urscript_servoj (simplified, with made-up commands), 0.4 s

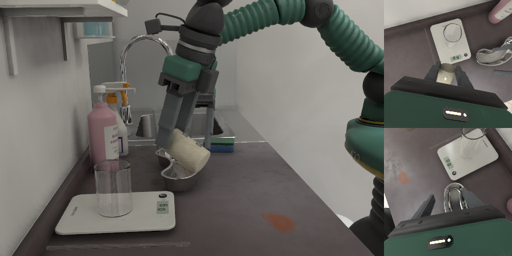R joints -17 42 -11 68 -143 -65 95, 611 22 109, 8 45 -89, 98 -18 0, 80. L joints 6 31 -2 70 12 64 -38, 636 229 184, 29 -14 -95, -43 -90 0, 45. Torso joints 611. Camera 594 886 359, 1 -97 -24, -100 -1 -1
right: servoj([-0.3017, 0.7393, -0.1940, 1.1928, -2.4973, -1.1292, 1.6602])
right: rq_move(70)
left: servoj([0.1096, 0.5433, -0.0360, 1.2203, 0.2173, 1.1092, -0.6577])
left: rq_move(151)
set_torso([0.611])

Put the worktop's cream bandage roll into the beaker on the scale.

right: servoj([-0.3018, 0.7412, -0.1942, 1.1901, -2.4975, -1.1293, 1.6611])
left: servoj([0.1725, 0.3804, 0.0599, 1.5146, 0.4677, 0.5927, -0.7045])
left: rq_move(169)
